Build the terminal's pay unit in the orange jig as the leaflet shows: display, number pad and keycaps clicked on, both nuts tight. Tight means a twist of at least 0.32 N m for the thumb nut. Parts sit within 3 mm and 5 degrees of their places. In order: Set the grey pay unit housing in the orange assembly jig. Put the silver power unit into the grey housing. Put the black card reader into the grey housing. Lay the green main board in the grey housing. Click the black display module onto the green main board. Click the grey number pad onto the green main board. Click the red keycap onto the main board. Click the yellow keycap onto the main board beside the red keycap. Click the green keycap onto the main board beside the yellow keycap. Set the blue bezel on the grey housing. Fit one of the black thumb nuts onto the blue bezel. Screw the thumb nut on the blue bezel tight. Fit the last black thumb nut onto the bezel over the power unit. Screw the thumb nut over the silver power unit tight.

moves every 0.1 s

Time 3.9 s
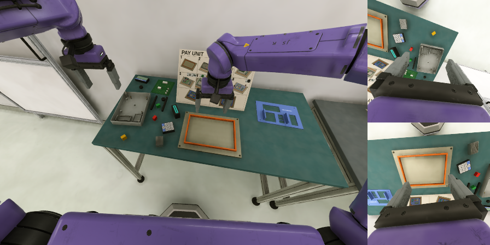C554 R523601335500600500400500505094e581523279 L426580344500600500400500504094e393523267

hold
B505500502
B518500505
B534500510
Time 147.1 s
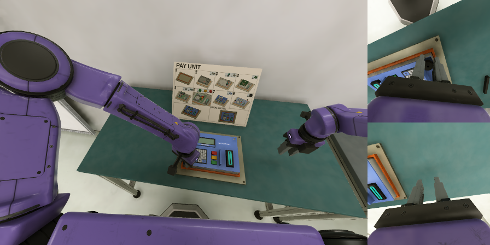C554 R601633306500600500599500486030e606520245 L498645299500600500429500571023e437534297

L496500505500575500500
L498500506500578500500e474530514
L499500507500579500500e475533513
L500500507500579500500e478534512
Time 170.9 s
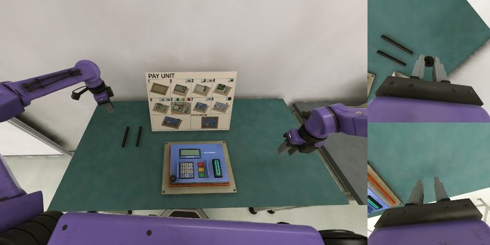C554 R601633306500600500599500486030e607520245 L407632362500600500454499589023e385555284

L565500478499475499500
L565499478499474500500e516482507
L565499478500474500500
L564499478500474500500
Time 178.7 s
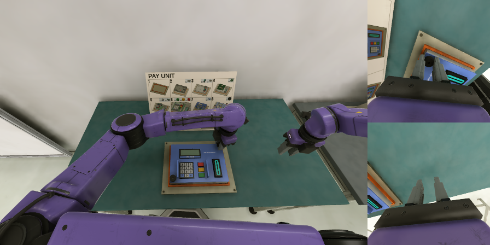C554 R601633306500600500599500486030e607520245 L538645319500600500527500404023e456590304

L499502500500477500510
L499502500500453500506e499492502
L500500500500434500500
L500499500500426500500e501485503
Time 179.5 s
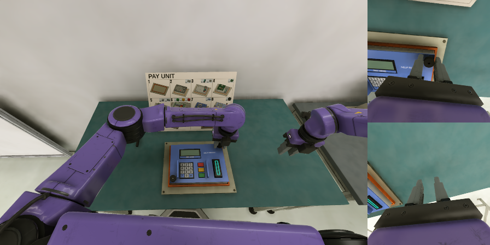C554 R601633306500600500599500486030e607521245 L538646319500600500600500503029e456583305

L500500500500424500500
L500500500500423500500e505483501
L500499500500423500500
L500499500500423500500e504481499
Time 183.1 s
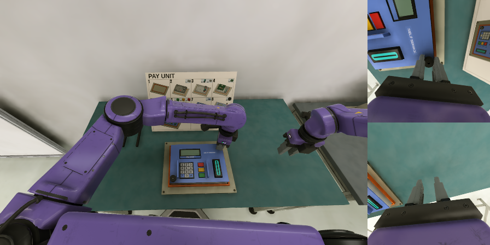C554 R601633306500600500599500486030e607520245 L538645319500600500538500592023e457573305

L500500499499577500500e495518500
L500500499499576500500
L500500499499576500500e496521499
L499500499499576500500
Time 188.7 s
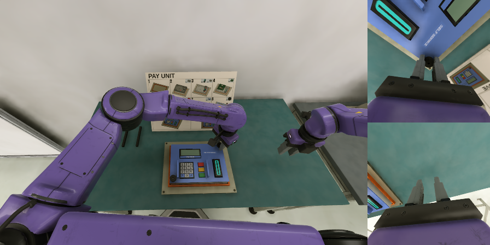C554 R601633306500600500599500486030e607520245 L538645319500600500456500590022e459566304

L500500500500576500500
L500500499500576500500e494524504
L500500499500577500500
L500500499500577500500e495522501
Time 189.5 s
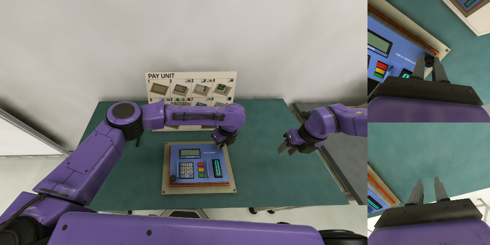C554 R601633306500600500599500486030e606520245 L538645319500600500594500533022e456579305

L500500499500576500500e498519498
L499500499500577500500
L499500499500577500500e501518498
L499500499500577500500
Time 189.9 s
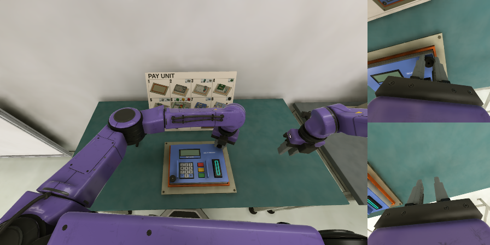C554 R601633306500600500599500486030e606520245 L538645319500600500587500451022e455585305

L499500499500577500500e501517497
L499500499500573500500e501518496
L499500499500553500500
L499500499500530500500
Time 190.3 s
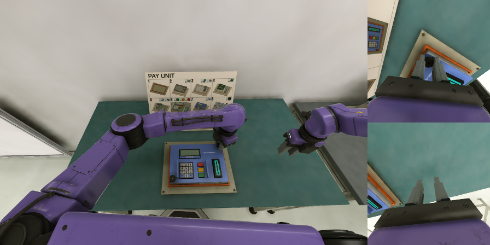C554 R601633306500600500599500486030e606520245 L538645319500600500532500405022e455590304

hold
hold
hold
hold
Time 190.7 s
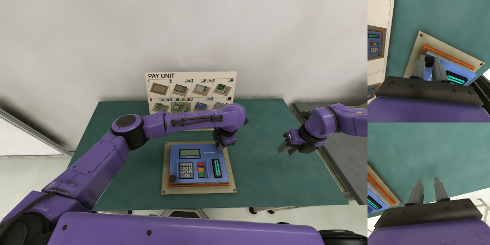C554 R601633306500600500599500486030e606520245 L538645319500600500527500404022e455591304

L499500499500477500510
L499500499500453500507e501489503
L499500500500433501500
L500500500500426500500e501485503
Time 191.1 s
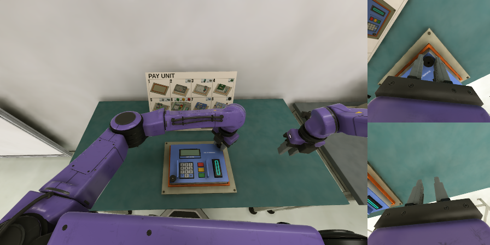C554 R601633306500600500599500486030e607520245 L538645319500600500568500427029e456588304

L500500500500424500500
L500500500500423500500e500486502
L500499500500423500500
L500499500500423500500e501485501
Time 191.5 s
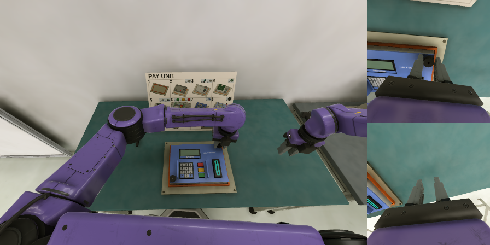C554 R601633306500600500599500486030e607520245 L538646319500600500600500503029e456583305

L500499500500424500500
L500500500500424500500e503482501
L500500500500423500500
L500500500500423500500e504481500
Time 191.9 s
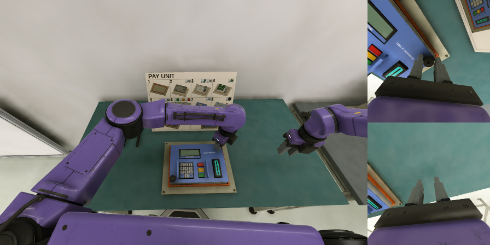C554 R601633306500600500599500486030e607520245 L538646319500600500564500577029e456577305

L500499500500423500500
L500499500500424500500e504480498
L500499500500424500500
L500500500500424500500e505482497
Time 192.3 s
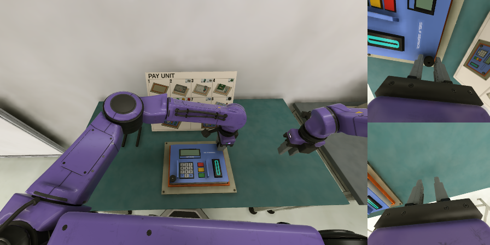C554 R601633306500600500599500486030e607520245 L539645319500600500485500599029e458570305

L500500500500423500500
L499500500499423500500e506482496
L499499500500423500500
L499499500500423500500e508480494
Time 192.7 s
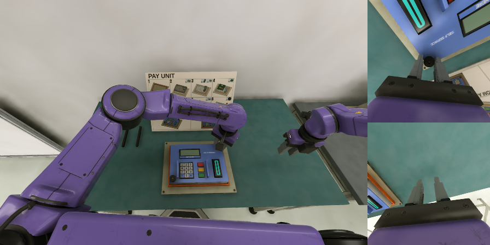C554 R601633306500600500599500486030e607520245 L538646319499600500416499554029e461564304

L500499500500424500500
L500500500500424499500
L500500500500424500500e511479490
L500500500500423500500
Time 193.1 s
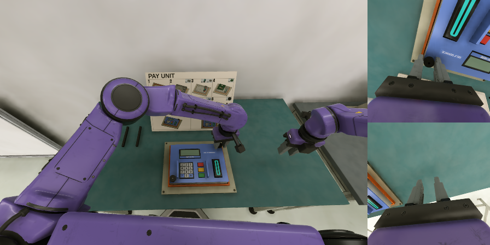C554 R601633306500600500599500486030e607520245 L538646319500600500404499474029e464556301

L500499500500423500500e514481488
L500499500500427500500
L500499500500447500500
L500500500500474500471
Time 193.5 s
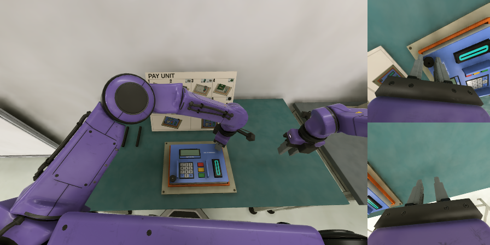C554 R601633306500600500599500486030e606520245 L538645319499600500446499416027e468550297

L499500500500512500500e495503503
L499500500500543500500
L499500500500564500500e486518513
L500500500500573500500
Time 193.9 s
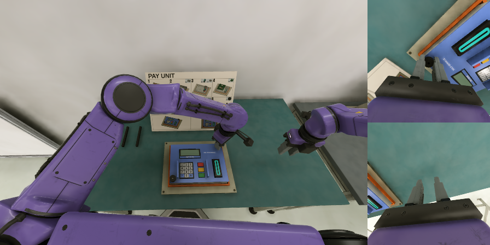C554 R601633306500600500599500486030e606520245 L538645319499600500416499446022e467552298

L500500500500576499500e486522513
L500500500500576499500e486523512
L500500500500576500500
L500500501500576500500e488523509
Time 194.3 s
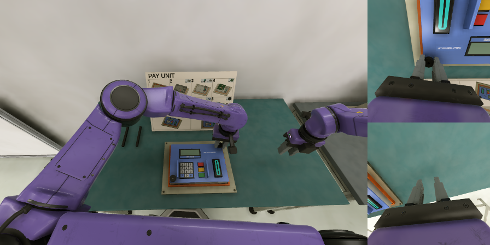C554 R601633306500600500599500486030e607520245 L538645319499600500404499527022e462559302

L500500501500577500500
L500500500500577500500e489524507
L500500500499577500500
L500500500499576500500e493525505
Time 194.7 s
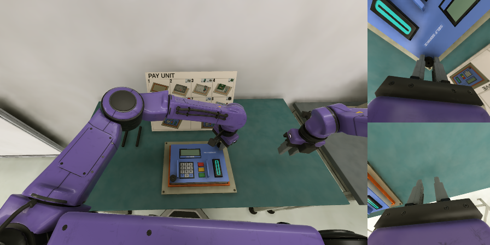C554 R601632306500600500599500486030e607520245 L538645319500600500456500590022e459566304

L501500500499576500500
L501500499499576500500e495522503
Re500500499 L501500499499577500500e495522502
L501500499499577500500
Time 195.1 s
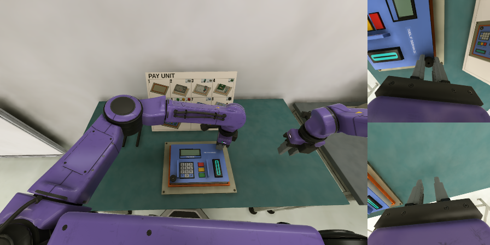C554 R601633306500600500599500486030e607520245 L538645319500600500538500592022e457573305

L500500499499577500500e496523500
L500500498500576501500
L500500498500576501500e499520499
L500500498500577501500
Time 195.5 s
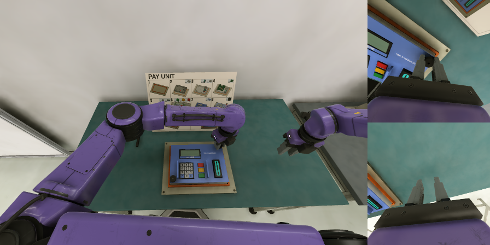C554 R601633306500600500599500486030e607520245 L538646319500600500594500533022e456580305

L500500499500577501500e500519498
L499500499500577501500
L499500499500577501500e501518497
L499500499500577501500e500518496
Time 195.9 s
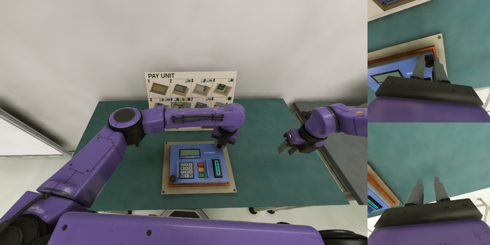C554 R601633306500600500599500486030e606520245 L538645319500600500587500451022e455585305

L499500499500577501500
L499500499500573501500e501515496
L499500499500553501500
L499500499500530501500
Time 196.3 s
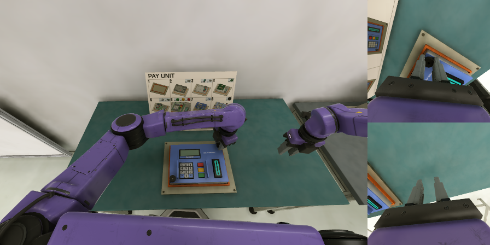C554 R601633306500600500599500486030e606520245 L538645319500600500532500405022e455590304

hold
hold
hold
hold
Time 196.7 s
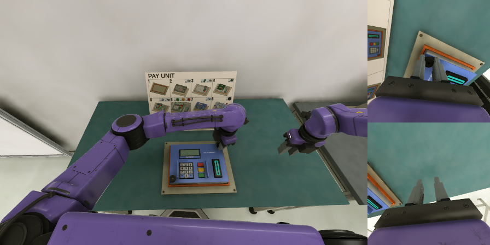C554 R601633306500600500599500486030e606520245 L538645319500600500526500404022e456591304

L499500500500476500510e500496501
L499500500500453501507
L499500500500433501500e500486503
L500500500500426501500
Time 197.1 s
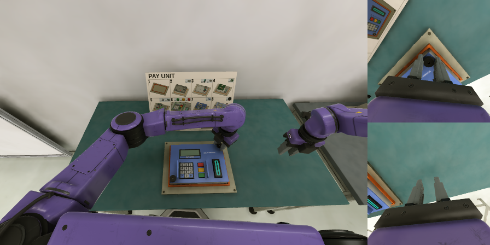C554 R601633306500600500599500486030e607520245 L538646319500600500568500427029e456588304

L500500500500424500500e500486503
L500499500501424500500
L500499499500423500500e500485502
L500499500500423500500
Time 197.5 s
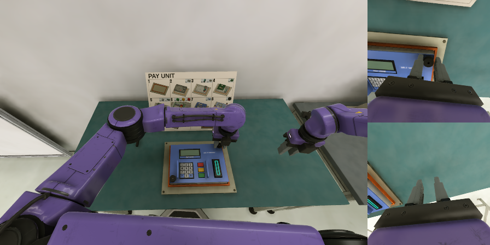C554 R601633306500600500599500486030e607520245 L538645319500600500600500503029e456583305

L500500500500423500500e501484501
L500500500500424500500
L500500500500424500500e503481500
Re500500500 L500499500500424500500e504480500
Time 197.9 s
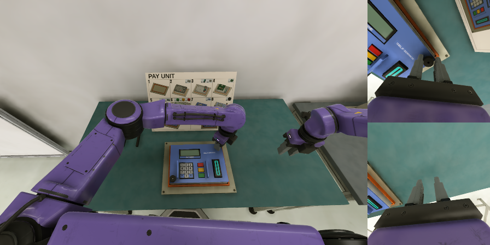C554 R601633306500600500599500486030e607521245 L538646319500600500564500576029e456578306

L500499500500423500500
L500500500500423500500e506482499
Re499501498 L500499500500423500500
L500499500500423500500
